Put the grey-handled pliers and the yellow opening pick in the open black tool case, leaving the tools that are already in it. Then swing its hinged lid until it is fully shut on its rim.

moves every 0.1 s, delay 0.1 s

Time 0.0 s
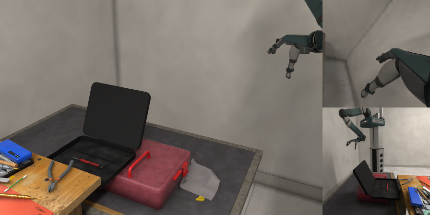C524 R598566494481588544474453584096t515488623i521606624m504606625e598470507

hold
Rm500498500
Ri498500500m500481499
Ri496500500m500456485
Ri495500500m501445462
Rm502459456
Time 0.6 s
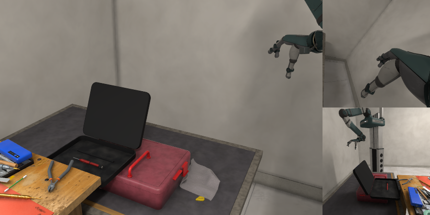C524 R598566494481588543474453584081t515488623i518606624m504561609e598470507

Ri498500500
Rm501496487
Rm501499493
Rt500501500i499499500m500500495
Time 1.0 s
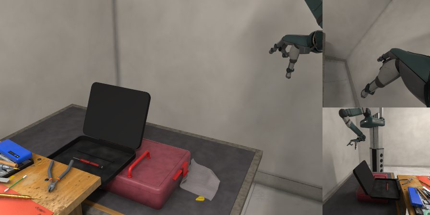C524 R598566494481588543474453584072t515488623i516605624m506544579e598470507

R492499497500496500500t500511501i499489501
R478497493500490499500t500514501
R466495490500485498500t500514499i500486496
R460493488500482497500t500511493i500487489
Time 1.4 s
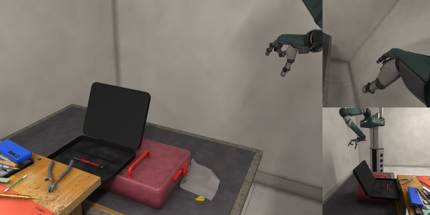C524 R589565492477588541463453580051t515501624i515592624m506544574e588467504

R456493487500481497500t500513485i501486483
R454493486501481498500t500511485i501489487
R452493484501481498500t501511489i502490493
R450492483501481498500t501510495i501490499
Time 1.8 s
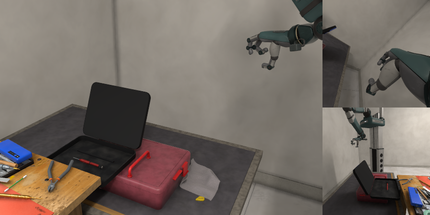C524 R573562487471589535443454568030t516515610i516576608m506544574e574460496

R449492482501482497500t501508498
R448492482501482497500t501509499i500495500
R448491481502483497500t500502500i500498499
R447491480502484497500t500504498i501492496m500500498
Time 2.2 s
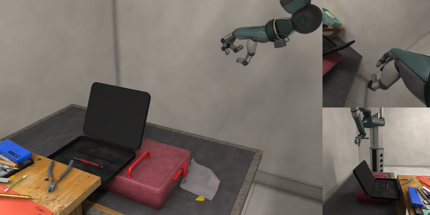C524 R550559479466590528425456549015t517526607i517568608m506544574e558448481

R448491479502484496500t501500500i500497500m501500500
R449491478503485496500t501502500i500499501m500500501
R449491478503486496500t500503499i500497500m500500501
R449490478503486497500t501510497i502491496m500500497
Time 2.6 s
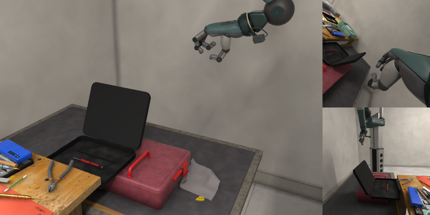C524 R528555471466591524413459528011t518528606i518564608m506543574e550435466

R449490477504487497500t500500501i500501500m500501500
R450491476504487496500m500500501
R450490475505487496500
R451490474505488496500t500498500
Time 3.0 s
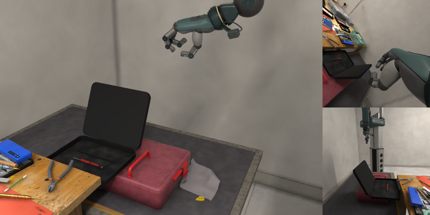C524 R504551460466591524407464506010t518529607i518564607m506543574e548424450

R451490474505488496500
R451490474505488496500
R452490473506488496500
R452490472506488496500
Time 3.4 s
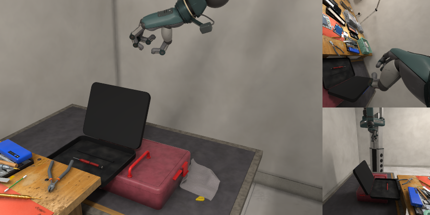C524 R482547450468591526405471486010t518529606i518565607m506543574e547420441

R453490471506488496500
R453490471507489496500
R453490471507489497500
R454489470507488497500
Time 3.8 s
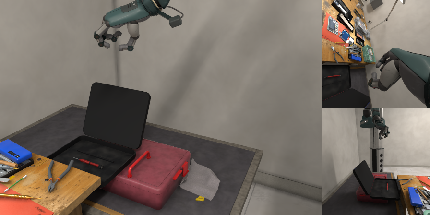C524 R464543440469591529407478470010t518529606i518565607m506543574e546421435

R455490469508488496500
R454489469508488496500
R457490470507489497500
R460491472507490497500
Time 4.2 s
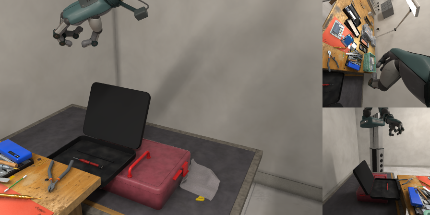C524 R444539427469589534413488452010t518529606i518565607m506543574e544427428

R465492474507490498500
R470493478506492498500
R477494482504494499500
R483495487503496500500
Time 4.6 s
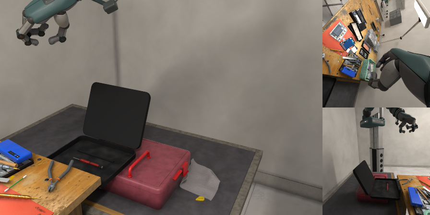C524 R429536417468587539421498439010t518529606i518565607m506543574e541442423

R489496492502497500500
R494498495
hold
hold
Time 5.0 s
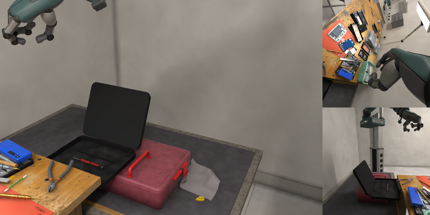C524 R426535414467586539422499437010t518529606i518565607m506543574e541447422

hold
R500500500
R500502500
R500506500e501506500
R500510500e501510500
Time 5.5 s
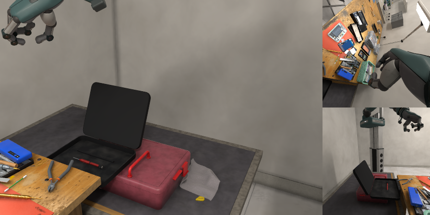C524 R426535414467586539422499437010t518529606i518565607m506543574e541447421

R500514500e501514500
R500516500e500517500
R501520500e500520500
R500523500e500524500
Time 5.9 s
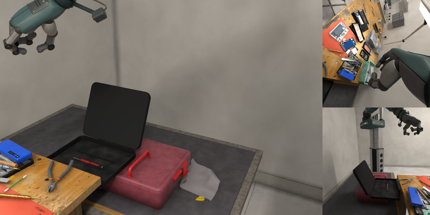C524 R425541414467586539422499437010t518529606i518565607m506543574e541453421

R500527500e500527500
R500527500e500527500
R500525500e500524500
R501519500e500519500
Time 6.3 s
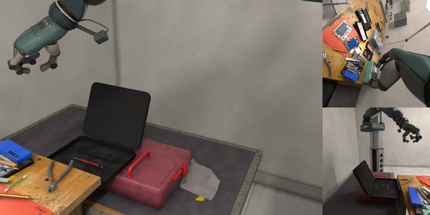C524 R425553414467586539422499437010t518529606i518565607m506543574e541467421

R501514500e500514500
R500515500e500516500
R500518500e501519500
R500520500e500520500
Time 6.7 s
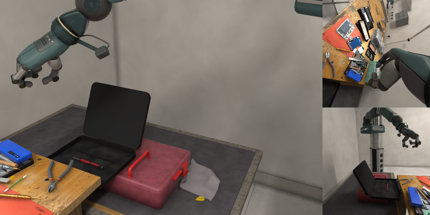C524 R425560414467586539422499437010t518529606i518565607m506543574e541472421

R500520500e501520500
R501519500e500519500
R501519500e500518500
R500517500e500518501
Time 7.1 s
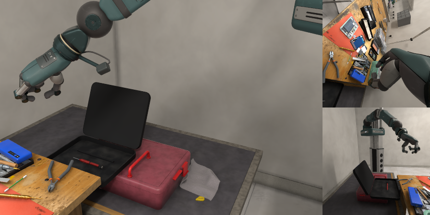C524 R425569414467586539422499437010t518529606i518565607m506543574e541481421

R500519500e500520500
R500520500e500520500
R501518500e500518500
R500517500e500517500
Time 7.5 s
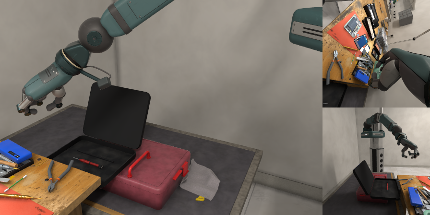C524 R425578414467586539422499437010t518529606i518565607m506543574e541491421

R500516500e501517501
R500517500e500518500
R500517500e500518500
R501518500e500518500
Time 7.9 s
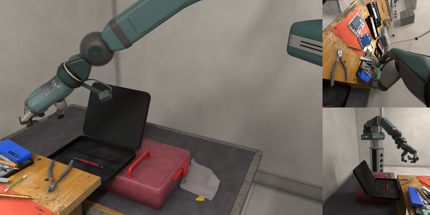C524 R425584414467586539422499437010t518529606i518565607m506543574e541497421

R501520500e500519500
R500521500e500521500
R500519500e500520500
R500518501e500518500
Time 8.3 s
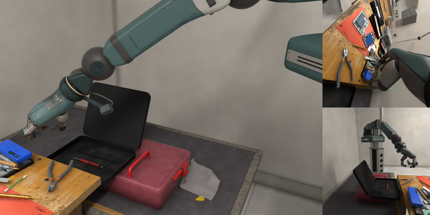C524 R425594414467586539422499437010t518529606i518565607m506543574e541507421

R500516500e500517500
R500516500e501516500
R500514500e501515500
R501515500e500515500
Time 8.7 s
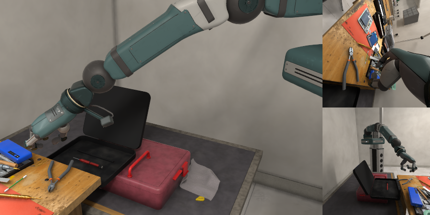C524 R425601414467586539422499437010t518529606i518565607m506543574e541514421

R501517500e500517500
R500520500e500520500
R500519500e500520500
R500516500e501517500
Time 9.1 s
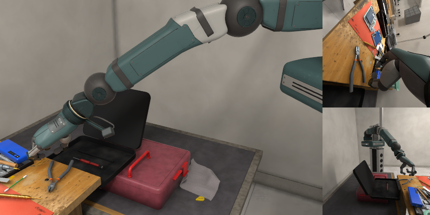C524 R425608414467586539422499437010t518529606i518565607m506543574e541520421

R501512500e500513500
R500508500
R500503500
hold
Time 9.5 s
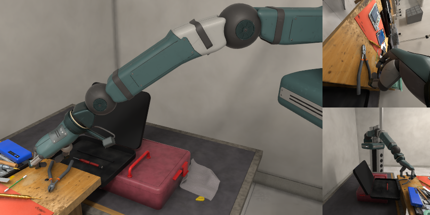C524 R425613414467586539422499437010t518529606i518565607m506543574e541526421

hold
hold
hold
R501500500497503500500
R502500500493507499500
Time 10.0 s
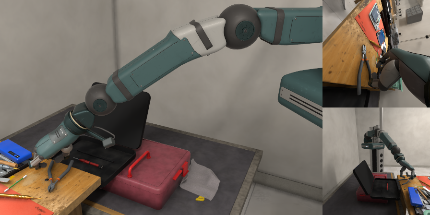C524 R426614414467586539422499437010t518529606i518565607m506543574e541526422

R503499500490510498500
R503499500489511498500
R503500500488512499500
R503500499487512499500
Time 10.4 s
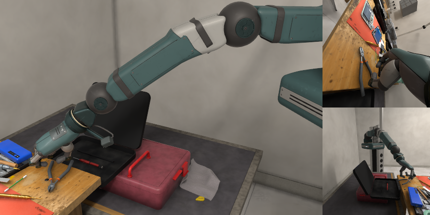C524 R427614414474592530414492450010t518529606i518565607m506543574e541524422

R504500499487512498500
R504500500488512498500
R503499501488512499500
R503499500488513499500
